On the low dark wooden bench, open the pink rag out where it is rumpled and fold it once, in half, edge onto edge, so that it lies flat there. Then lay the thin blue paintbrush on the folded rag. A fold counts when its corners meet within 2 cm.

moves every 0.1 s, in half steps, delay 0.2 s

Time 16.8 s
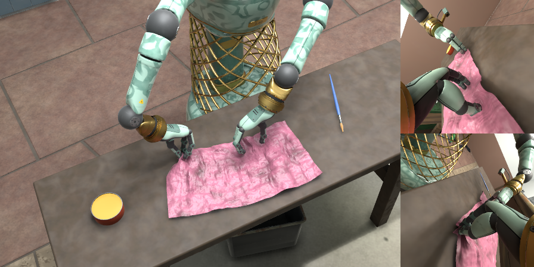C549 R471739440510598485590497543000t513531605i518541605m504540605e467658466 L514738444505598483591503542046t513490604i518431605m503432605e558674503

L515478513500496500500
L532478529500488500500
L548484548500480500500
L555492557500478500500
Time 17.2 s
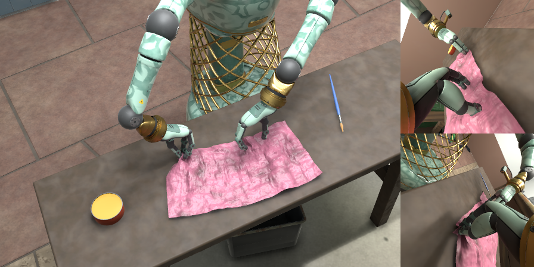C549 R471739439511598485590497543000t513531605i518541605m504540605e467658466 L516735445505598483589503545046t513490604i518431605m503432605e561671503

L552500555502480501500
L540504543502486501500
L525504528502492501500
L512502516
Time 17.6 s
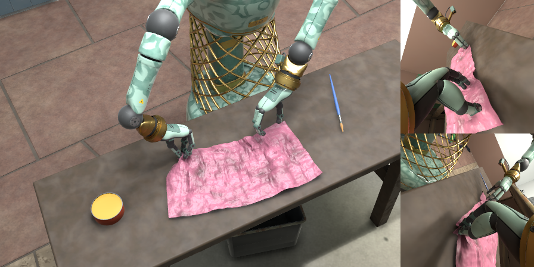C549 R471738440511598485590497543000t513531605i518541605m504540605e467658466 L528733456507598483582504558046t513490604i518431605m503432605e567653505

L505500507501500498500
L501500503
hold
hold
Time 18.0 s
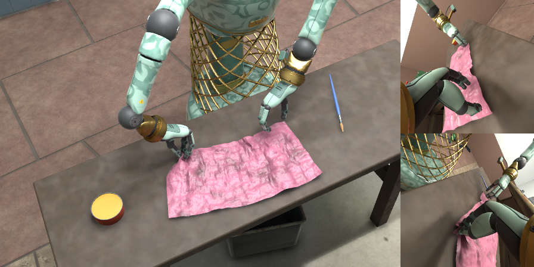C549 R471739440510598485590497543000t513531605i518541605m504540605e467658466 L530734458508598484580503560046t513490604i518431605m503432605e568650506

hold
L499500502
L497500501
hold
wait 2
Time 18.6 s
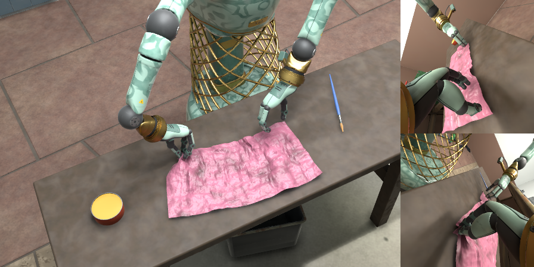C549 R471738440510598485590497543000t513531605i518541605m504540605e467658466 L530734458508598484580503560046t513490604i518431605m503432605e567650506

L503516502500512500500
L508530502500522500500
L508532502499520502500
L505526503497514501500
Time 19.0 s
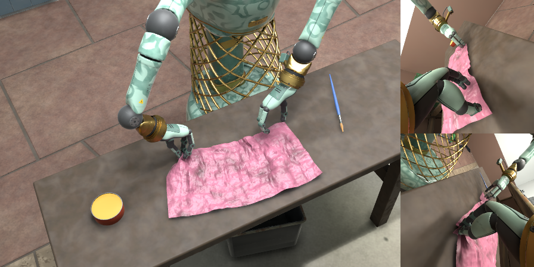C549 R470738440511598485590497543000t513531605i518541605m504540605e467658466 L530736458507598484584503555046t513490604i518431605m503432605e569653506

L503514502498508499500
L501504503
hold
hold
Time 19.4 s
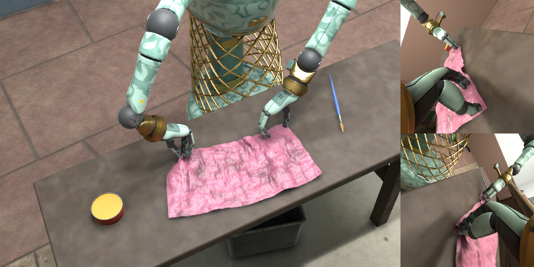C549 R471738440511598485590497543000t513531605i518541605m504540605e467658466 L531740458506598483588503547046t513490604i518431605m503432605e576661505

L497504501t500494500i500505500m500505500
L496504500
L496504500i500505500m500505500
L496504500i500505500m500505500
L493504501t501495500i500505500m500504500
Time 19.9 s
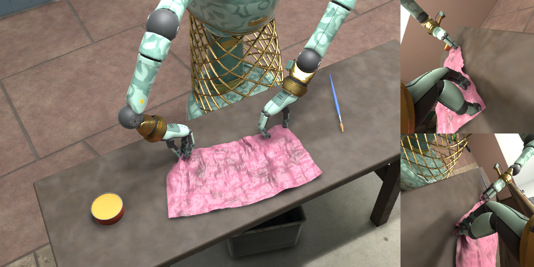C549 R471738440510598485590497543000t513531605i518541605m504540605e467658466 L530741458506598483588503547042t512488604i518434605m503435605e576662505

L493504501i500505500m500504500
L493504501i500505500m500504500
L493504501t501496500i500505500m500504500
L496504500t501495500i500505500m500504500
